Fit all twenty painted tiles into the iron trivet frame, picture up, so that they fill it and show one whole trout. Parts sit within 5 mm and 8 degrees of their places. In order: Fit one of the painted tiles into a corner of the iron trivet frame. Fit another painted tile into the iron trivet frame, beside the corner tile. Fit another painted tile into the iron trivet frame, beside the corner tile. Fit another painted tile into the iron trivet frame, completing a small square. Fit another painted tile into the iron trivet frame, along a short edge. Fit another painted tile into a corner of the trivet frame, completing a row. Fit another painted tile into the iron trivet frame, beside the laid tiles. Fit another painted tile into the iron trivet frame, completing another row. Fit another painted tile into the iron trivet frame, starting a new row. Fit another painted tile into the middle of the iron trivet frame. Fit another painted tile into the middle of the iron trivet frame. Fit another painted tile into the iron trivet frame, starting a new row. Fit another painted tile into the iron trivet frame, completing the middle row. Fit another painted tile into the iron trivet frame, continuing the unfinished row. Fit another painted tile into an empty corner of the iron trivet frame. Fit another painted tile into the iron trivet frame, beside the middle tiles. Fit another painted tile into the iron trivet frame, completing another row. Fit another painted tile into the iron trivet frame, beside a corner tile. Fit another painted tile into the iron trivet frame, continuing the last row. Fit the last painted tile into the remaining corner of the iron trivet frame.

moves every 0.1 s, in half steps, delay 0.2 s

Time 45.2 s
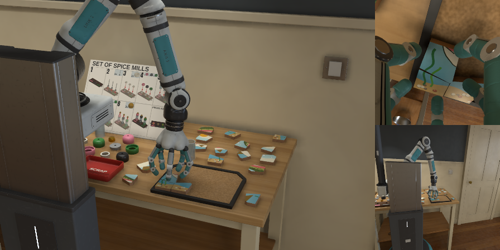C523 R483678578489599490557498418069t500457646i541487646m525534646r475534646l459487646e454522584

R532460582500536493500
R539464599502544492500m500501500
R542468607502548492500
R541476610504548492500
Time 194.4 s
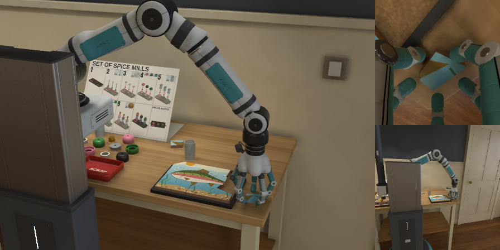C523 R548686550500600500585500448057t500464646i534489647m521529647r478530646l465489646e478552566

Rt500505500i495502500m497496500r502497500l504501500
Rt500505500i499500500m496496500r501499500l499500500
Rt500505500i500500499m496495500r499501500
Rt500502500m499499499
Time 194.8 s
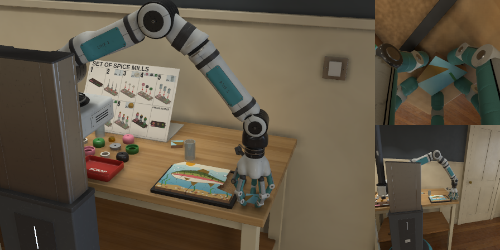C523 R548687550500600500585500448047t500470646i531490647m518524647r480528646l467489647e478552566

Rt500502499i493502498m497495497r503496499l507502498
Rt500506497i489504497m495491495r506491497l511504497
Rt500508496i486505495m492488494r508489495l514504495
Rt500508496i487504495m493488494r506491496
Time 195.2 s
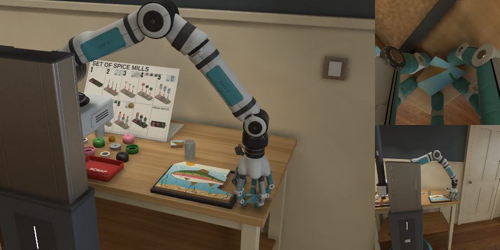C523 R548687550500600500585500448045t500472647i531490646m516524647r480528646l467489646e478552566

Rl512505496
R498496501m495488494r503492497
R498486501m495488495
R497474502500504500500
